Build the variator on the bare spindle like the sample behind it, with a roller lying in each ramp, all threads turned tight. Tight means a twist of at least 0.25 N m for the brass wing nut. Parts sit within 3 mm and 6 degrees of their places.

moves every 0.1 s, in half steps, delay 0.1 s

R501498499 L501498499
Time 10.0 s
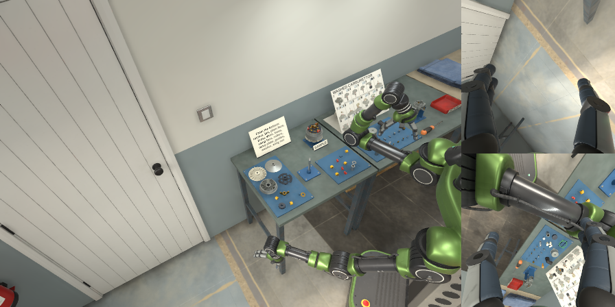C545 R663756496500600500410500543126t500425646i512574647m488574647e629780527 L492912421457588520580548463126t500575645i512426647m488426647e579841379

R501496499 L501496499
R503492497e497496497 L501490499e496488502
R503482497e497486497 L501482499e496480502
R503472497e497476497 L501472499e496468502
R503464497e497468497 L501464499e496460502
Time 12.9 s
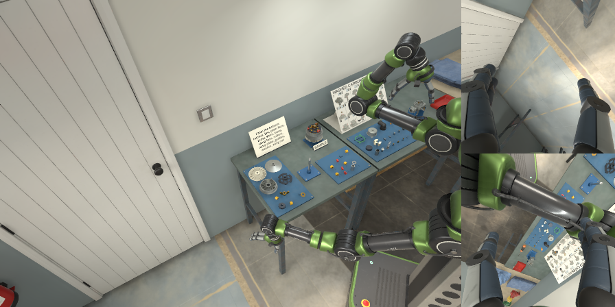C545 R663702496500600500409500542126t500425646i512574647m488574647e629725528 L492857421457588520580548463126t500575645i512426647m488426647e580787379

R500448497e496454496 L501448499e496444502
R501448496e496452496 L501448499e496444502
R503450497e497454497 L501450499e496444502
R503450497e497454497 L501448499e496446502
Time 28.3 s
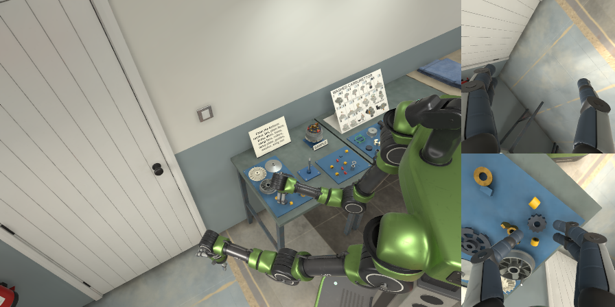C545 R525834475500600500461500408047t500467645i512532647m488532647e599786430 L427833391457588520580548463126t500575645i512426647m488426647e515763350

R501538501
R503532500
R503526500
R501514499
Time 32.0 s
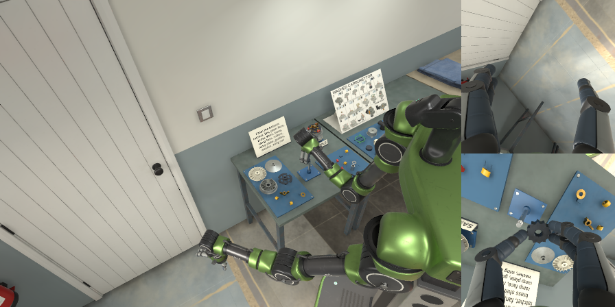C545 R563805518500600499447499415033t500474645i512524646m488524647e604785442 L427833391457588520580548463126t500575645i512426647m488426647e515763350

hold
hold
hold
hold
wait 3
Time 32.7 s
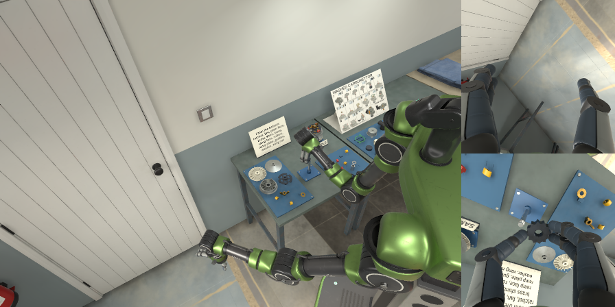C545 R563805518499600500447499415033t500474645i512524646m488524647e604785442 L427833391457588520580548463126t500575645i512426647m488426647e515763350

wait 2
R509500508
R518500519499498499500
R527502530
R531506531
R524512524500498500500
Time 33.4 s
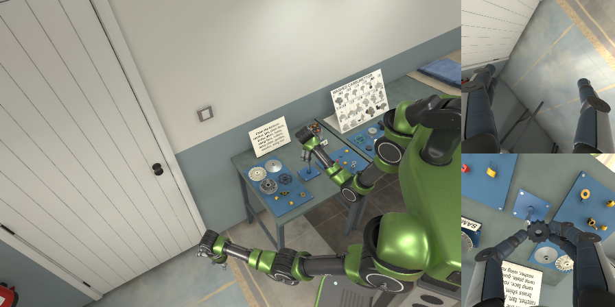C545 R566806522500600499447499415033t500474645i512524646m488524647e605785444 L427833391457588520580548463126t500575645i512426647m488426647e515763350

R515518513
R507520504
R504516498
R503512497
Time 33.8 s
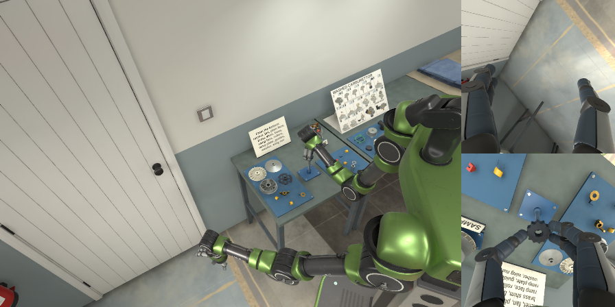C545 R569809524500600499448499415033t500474645i512524646m488524647e606785444 L427833391457588520580548463126t500575645i512426647m488426647e515763350

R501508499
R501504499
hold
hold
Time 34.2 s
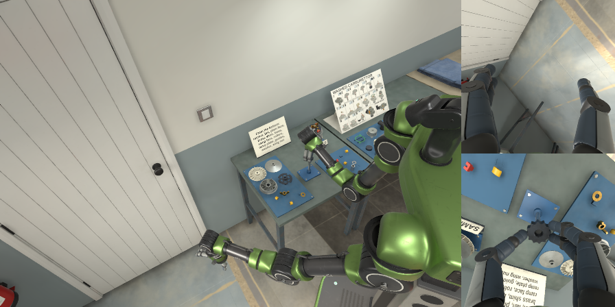C545 R569811524500600499448499415033t500474645i512524646m488524646e606785443 L427833391457588520580548463126t500575645i512426647m488426647e515763350

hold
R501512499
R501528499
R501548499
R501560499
